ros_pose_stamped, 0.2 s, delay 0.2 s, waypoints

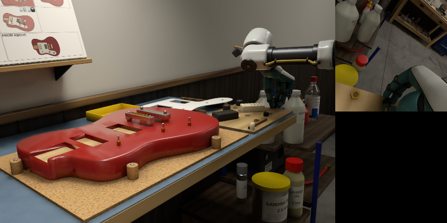R 316 -635 26, 0 0 -100, -54 -84 0, 6, tips 15 37 124, 24 60 125, 6 57 125, -10 41 58, -21 40 53. Base. Camera 221 414 258, 40 -89 -24, -91 -40 -4
pose: {position: {x: 0.3160, y: -0.6346, z: 0.0262}, orientation: {x: 0.960, y: -0.282, z: 0.002, w: 0.002}}
gripper: {position: 0.0065}
thumb: {thumb_x: 0.0153, thumb_y: 0.0371, thumb_z: 0.1241}
index: {index_x: 0.0239, index_y: 0.0597, index_z: 0.1254}
middle: {middle_x: 0.0057, middle_y: 0.0575, middle_z: 0.1251}
ring: {ring_x: -0.0096, ring_y: 0.0410, ring_z: 0.0575}
little: {little_x: -0.0214, little_y: 0.0403, little_z: 0.0525}
base: {forward: 0.0000, left: 0.0000, turn_left: 0.000}

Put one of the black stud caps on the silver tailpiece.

pose: {position: {x: 0.3189, y: -0.6333, z: 0.0655}, orientation: {x: 0.959, y: -0.284, z: -0.001, w: -0.001}}
gripper: {position: 0.0000}
thumb: {thumb_x: 0.0153, thumb_y: 0.0471, thumb_z: 0.1200}
index: {index_x: 0.0229, index_y: 0.0527, index_z: 0.1223}
middle: {middle_x: 0.0055, middle_y: 0.0523, middle_z: 0.1232}
ring: {ring_x: -0.0106, ring_y: 0.0426, ring_z: 0.0560}
little: {little_x: -0.0217, little_y: 0.0421, little_z: 0.0508}
base: {forward: -0.0001, left: -0.0002, turn_left: 0.000}
